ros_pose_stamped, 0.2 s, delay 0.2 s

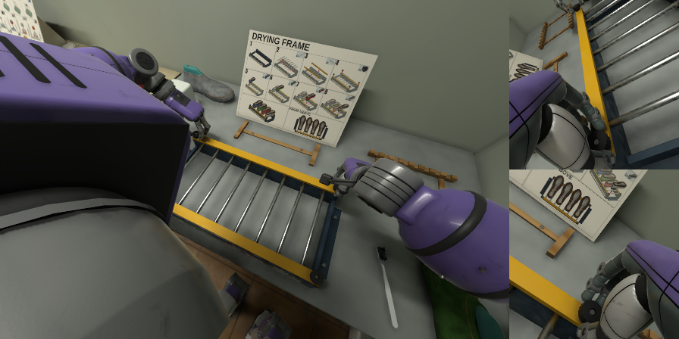R 449 18 91, 0 0 -100, 96 28 0, 24, tips 14 26 125, 26 64 126, 6 66 126, -10 43 56. L 327 474 90, 0 0 -100, -42 91 0, 24, tips 20 -27 124, 25 -67 126, 5 -64 125, -10 -43 56. Base. Head 40 57. Camera 123 45 541, 41 35 -84, 65 -76 0
right_pose: {position: {x: 0.4493, y: 0.0182, z: 0.0910}, orientation: {x: 0.598, y: 0.801, z: -0.002, w: 0.001}}
right_gripper: {position: 0.0242}
right_thumb: {thumb_x: 0.0145, thumb_y: 0.0259, thumb_z: 0.1246}
right_index: {index_x: 0.0256, index_y: 0.0645, index_z: 0.1261}
right_middle: {middle_x: 0.0062, middle_y: 0.0658, middle_z: 0.1260}
right_ring: {ring_x: -0.0101, ring_y: 0.0433, ring_z: 0.0559}
left_pose: {position: {x: 0.3272, y: 0.4735, z: 0.0902}, orientation: {x: -0.215, y: 0.977, z: -0.001, w: 0.000}}
left_gripper: {position: 0.0237}
left_thumb: {thumb_x: 0.0200, thumb_y: -0.0269, thumb_z: 0.1245}
left_index: {index_x: 0.0246, index_y: -0.0672, index_z: 0.1262}
left_middle: {middle_x: 0.0049, middle_y: -0.0640, middle_z: 0.1251}
left_ring: {ring_x: -0.0099, ring_y: -0.0427, ring_z: 0.0559}
base: {forward: 0.0000, left: 0.0000, turn_left: 0.000}
head: {pan: 0.701, tilt: 1.001}

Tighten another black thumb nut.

right_pose: {position: {x: 0.4476, y: 0.0181, z: 0.0909}, orientation: {x: 0.268, y: 0.963, z: -0.002, w: -0.002}}
right_gripper: {position: 0.0284}
right_thumb: {thumb_x: 0.0145, thumb_y: 0.0237, thumb_z: 0.1246}
right_index: {index_x: 0.0258, index_y: 0.0668, index_z: 0.1251}
right_middle: {middle_x: 0.0062, middle_y: 0.0675, middle_z: 0.1248}
right_ring: {ring_x: -0.0101, ring_y: 0.0425, ring_z: 0.0555}
left_pose: {position: {x: 0.3250, y: 0.4751, z: 0.0900}, orientation: {x: -0.547, y: 0.837, z: 0.000, w: -0.001}}
left_gripper: {position: 0.0256}
left_thumb: {thumb_x: 0.0199, thumb_y: -0.0266, thumb_z: 0.1245}
left_index: {index_x: 0.0245, index_y: -0.0686, index_z: 0.1261}
left_middle: {middle_x: 0.0049, middle_y: -0.0643, middle_z: 0.1249}
left_ring: {ring_x: -0.0099, ring_y: -0.0422, ring_z: 0.0560}
base: {forward: 0.0001, left: 0.0000, turn_left: 0.000}
